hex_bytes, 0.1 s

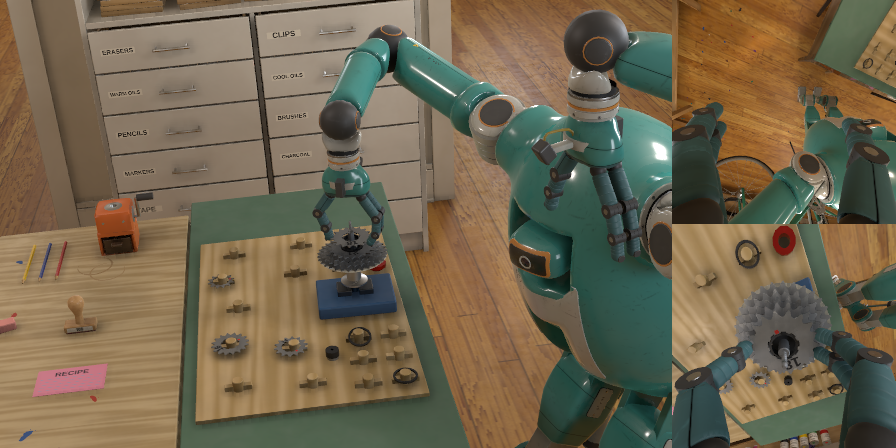R -40 930 1699, 2 100 1, 96 -2 -27, 67, tips 0 -43 145, 12 41 146, -12 40 146. L 269 622 1127, 0 100 0, -42 0 91, 126, tips 0 75 145, 12 -74 147, -12 -74 147. Base. Camera 1092, -3 47 88, 100 7 0

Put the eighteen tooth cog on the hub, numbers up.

7E87FB80380080080096F800800800800800800800800800800800800800800800000800800800800800800800800800800800800
